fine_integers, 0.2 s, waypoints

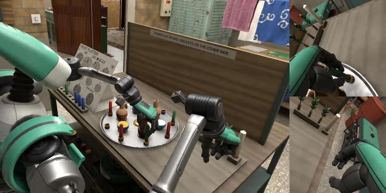R 448 -460 207, -1 0 -100, 99 -12 -1, 23, tips 15 28 124, 24 66 125, 6 66 125, -10 40 66, -22 39 59. L 494 -142 83, 1 -4 -100, -56 83 -4, 7, tips 15 -36 124, 23 -58 125, 6 -58 125, -10 -43 56, -22 -42 51. Base. Camera -29 -672 620, 61 65 -45, 75 -65 7
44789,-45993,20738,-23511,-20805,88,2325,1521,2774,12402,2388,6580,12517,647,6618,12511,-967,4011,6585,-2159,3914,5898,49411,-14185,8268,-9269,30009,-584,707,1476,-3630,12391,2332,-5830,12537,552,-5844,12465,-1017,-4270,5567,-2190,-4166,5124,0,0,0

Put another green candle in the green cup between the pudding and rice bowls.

44801,-45987,20723,-23512,-20804,92,2294,1535,2761,12404,2343,6588,12517,645,6651,12513,-969,4020,6563,-2134,3915,5865,49436,-14197,7127,-9276,30007,-586,0,1616,-5159,11875,2215,-4998,12194,584,-5171,12153,-1050,-4217,5609,-2149,-4163,5130,1,-6,-1
